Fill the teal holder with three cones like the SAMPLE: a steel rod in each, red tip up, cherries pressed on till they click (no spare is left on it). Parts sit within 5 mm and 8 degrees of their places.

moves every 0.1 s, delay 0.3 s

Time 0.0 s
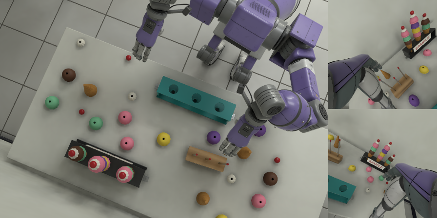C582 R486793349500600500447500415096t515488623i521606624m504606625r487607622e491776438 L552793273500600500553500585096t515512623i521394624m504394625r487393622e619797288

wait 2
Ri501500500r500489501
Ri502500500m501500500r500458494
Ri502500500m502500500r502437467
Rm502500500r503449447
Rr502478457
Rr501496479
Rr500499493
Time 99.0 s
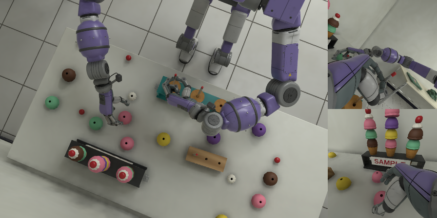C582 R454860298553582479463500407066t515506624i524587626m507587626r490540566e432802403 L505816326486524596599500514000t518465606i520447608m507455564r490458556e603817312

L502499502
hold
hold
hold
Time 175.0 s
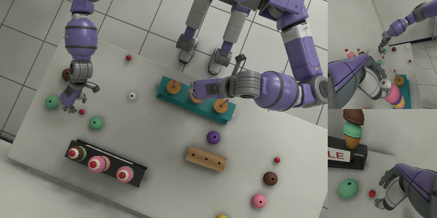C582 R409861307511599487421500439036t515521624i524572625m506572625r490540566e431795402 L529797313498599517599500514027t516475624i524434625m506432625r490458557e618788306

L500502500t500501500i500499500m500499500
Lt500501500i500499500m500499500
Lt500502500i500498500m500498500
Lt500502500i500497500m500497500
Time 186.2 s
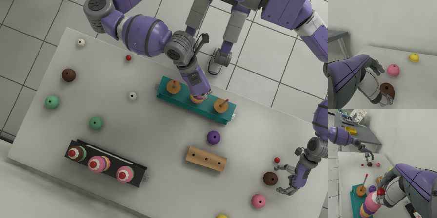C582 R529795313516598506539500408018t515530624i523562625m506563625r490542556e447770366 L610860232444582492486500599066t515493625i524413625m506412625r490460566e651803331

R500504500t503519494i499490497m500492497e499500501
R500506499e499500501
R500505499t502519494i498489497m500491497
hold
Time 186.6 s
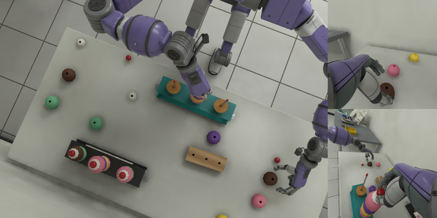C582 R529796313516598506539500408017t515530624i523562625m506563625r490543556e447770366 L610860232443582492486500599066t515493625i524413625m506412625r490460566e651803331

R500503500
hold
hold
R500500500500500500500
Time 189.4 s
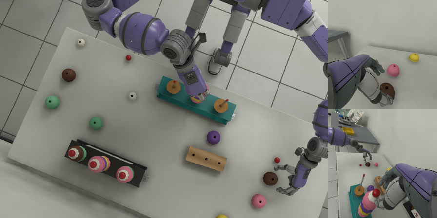C582 R525792313518598506535499406037t515521624i524573626m507573625r490540566e446769368 L610860232443582492486500599066t515493625i524413625m506412625r490460566e651803331

R450523500501514496500
R451523500501514496500
R449524501501515496500
R449523501500515496500
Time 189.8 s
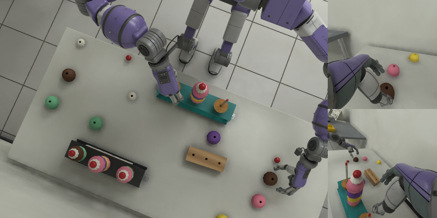C582 R505800313524597503516499401065t515507624i524587626m507587625r490540566e436775383 L609860232443582492486500599066t515493625i524413625m506412625r490460566e651803331

R450523501500515497500
R450523501500515497500
R451522501500514496500
R451523501499514496500
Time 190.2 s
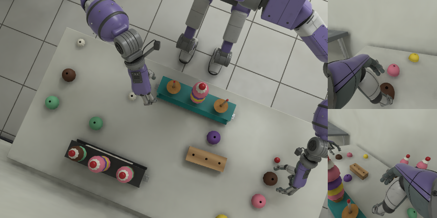C582 R484810314530595498494499400066t515507624i524587626m507587625r490540566e430781399 L610860232443582492486500599066t515493625i524413625m506412625r490460566e651803331

R449524501499515496500
R450523501499515497500
R450522501499515497500
R451522501498514497500
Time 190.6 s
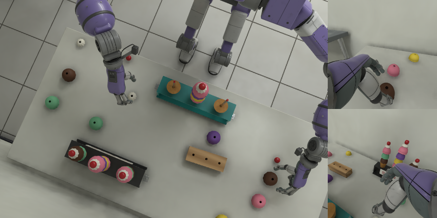C582 R463820314534593490474500403066t515507624i524587626m507587625r490540566e428784412 L610860232443582492486500599066t515493625i524413625m506412625r490460566e651803331

R450523501498515497500e500500512
R450523501498515497500e500500509
R451522501498515497500
R452523501498514497500
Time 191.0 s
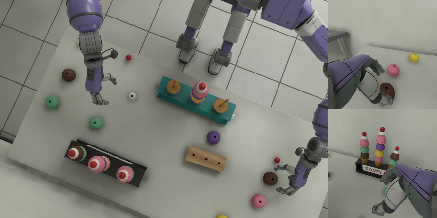C582 R443829314536591481454500411066t515507624i524587626m507587625r490540566e428786420 L610860232443582492486500599066t515493625i524413625m506412625r490460566e651803331

R451523501497515497500
R451523501497515497500
R451523501497515498500
R451523501497515498500
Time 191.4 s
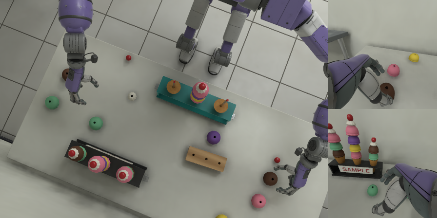C582 R422839315536589471437500423066t515507624i524587626m507587625r490540566e428787422 L610860232444582492486500599066t515493625i524413625m506412625r490460566e651803331

R452523501497515498500
R451523501497515498500
R451524501496515498500e502511480
R454523501496514499500
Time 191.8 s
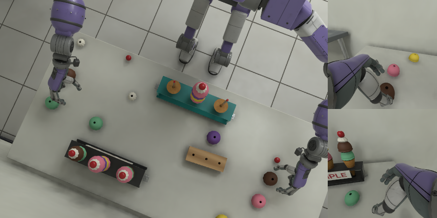C582 R401848315532586460422500438066t515507624i524587626m507587625r490540566e429790420 L610860232444582492486500599066t515493625i524413625m506412625r490460566e651803331

R460519500497512499500
R470515500498510499500
R483508499
R494503499
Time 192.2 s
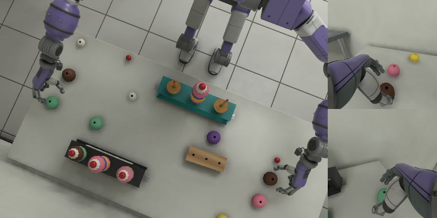C582 R381857316526583450411500455066t515507624i524587626m507587625r490540566e429795412 L610860232444582492486500599066t515493625i524413625m506412625r490460566e651803331

hold
hold
hold
hold
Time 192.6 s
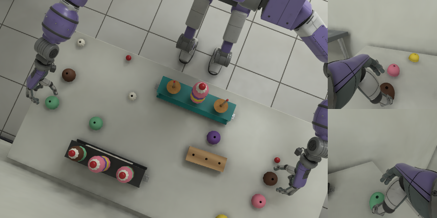C582 R375860316523582447408500461066t515507624i524587626m507587625r490540566e431799407 L610860232444582492486500599066t515493625i524413625m506412625r490460566e651803331

hold
R501499499
hold
R500500499
hold
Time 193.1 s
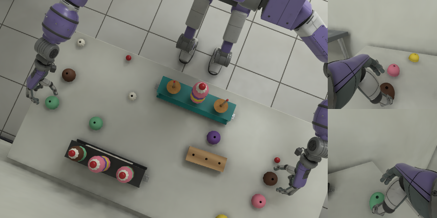C582 R375860315523582447408500461066t515507624i524587626m507587625r490540566e431799407 L610860232443582492486500599066t515493625i524413625m506412625r490460566e651803331

hold
R500507499
R501518497
R502524496
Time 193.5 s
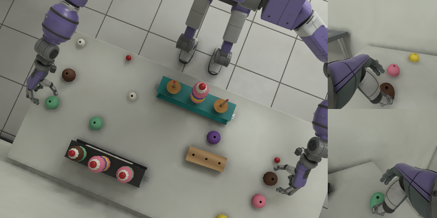C582 R375860315523582447408500461066t515507624i524587626m507587625r490540566e431799407 L610860232444582492486500599066t515493625i524413625m506412625r490460566e651803331

R502524496
R502522497
R502519497
R501513498
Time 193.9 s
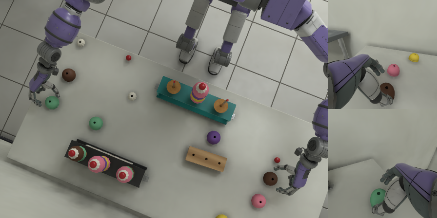C582 R376867314523582447408500461066t515507624i524587626m507587625r490540566e432803404 L610861232444582492486500599066t515493625i524413625m506412625r490460566e651803331

R500506499
hold
Rt500502500i500501500m500499500
Rt500506500i500496500m500495500
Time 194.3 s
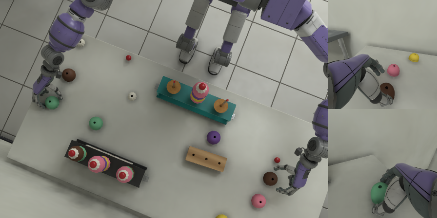C582 R377874313523582447408500460066t515507624i524587626m507587625r490540566e435808399 L610861232444582492486500599066t515493625i524413625m506412625r490460566e651803331

Rt500506500
Rt500505500m500495500
Rt500504500i500496500m500495500
Rt500504500i500496500m500495500
Rt500499500i500495500m499500500
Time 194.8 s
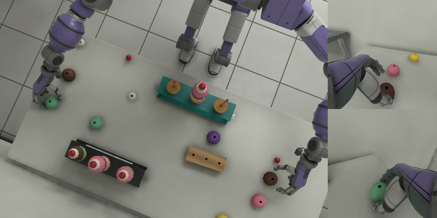C582 R376874313523582447408500461058t515511624i524585626m507584625r490540566e435808399 L610860232444582492486500599066t515493625i524413625m506412625r490460566e651803331

Ri500495500
Ri500498500
Rt500506500m500497500
Rt501511499i500498499m500494499r500501498
Rt501514498i499495499m500493498r500500497
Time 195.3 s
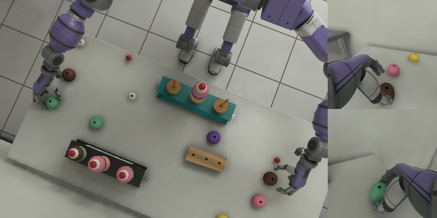C582 R376874313523582447408500461054t515511624i524579626m506581626r490540566e435808399 L610860232444582492486500599066t515493625i524413625m506412625r490460566e651803331

Rt501512499m500494499r500500497
R500490499i499493500m500493499r500500497
R501476499r500500497
R509467501500496500500r500500497
R522466502500490500500t500512499i500494499r500501497
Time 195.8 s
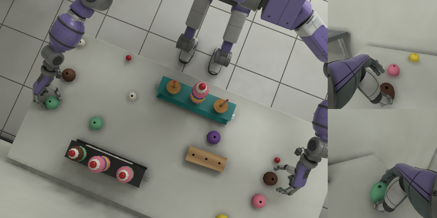C582 R377874313523582447408500461050t515514624i524579625m506580625r490540563e435808399 L610861232444582492486500599066t515493625i524413625m506412625r490460566e651803331

R532470501500485500500e491479526
R538475501500482500500r500501498
R541480501500481500500
R543481500500481499500r500501498
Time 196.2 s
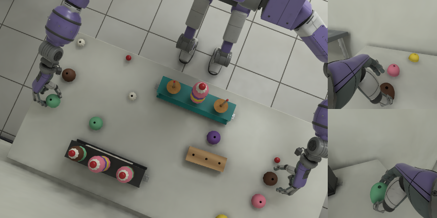C582 R382861313527582449412500453050t515513625i524578626m506579625r490541559e431801407 L610860232443582492486500599066t515493625i524413625m506412625r490460566e651803331

R543482500500481499500
R543481500500480499500
R542481500500480500500
R543481500500480500500t502513499r500501499
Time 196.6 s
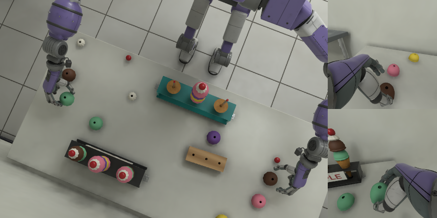C582 R400852313539582458427500432050t515513625i524578625m506579625r490542557e429795415 L610860232443582492486500599066t515493625i524413625m506412625r490460566e651803331

R543481500500480499500
R542481500500481499500
R542481500500481499500
R542481500500481499500e499495494
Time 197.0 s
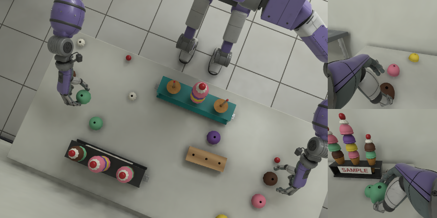C582 R418845314548582470448500414050t515514625i524578625m506579625r490543556e429793419 L610860232443582492486500599066t515493625i524413625m506412625r490460566e651803331

R543481499500480500500
R542481499500481500500
R543481500500481499500
R543481500500481499500
